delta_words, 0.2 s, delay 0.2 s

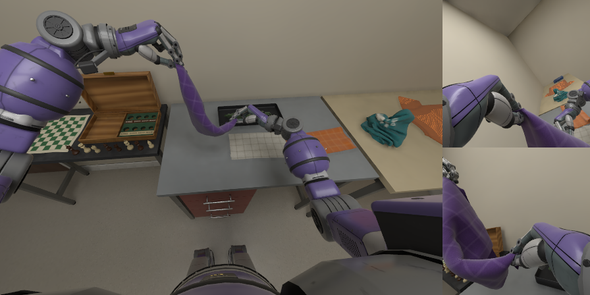R 53 440 443, -85 52 1, -23 -40 89, 0, tips 16 48 124, 27 53 126, 7 54 126, -10 42 58. L -119 197 426, 62 74 25, -69 67 -27, 0, tips 16 -39 125, 22 -49 125, 6 -49 126, -11 -43 56. Base. Head -5 55. Camera 1425, 0 82 57, 100 0 0

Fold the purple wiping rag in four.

R right 3 up 8 near 6 tipnear 5 cw 2 tipleft 4 open 30t499477500i496515499m500514499r500498508 L right 2 up 1 cw 8t502469486i497515493m499515491r500500500 B500500500
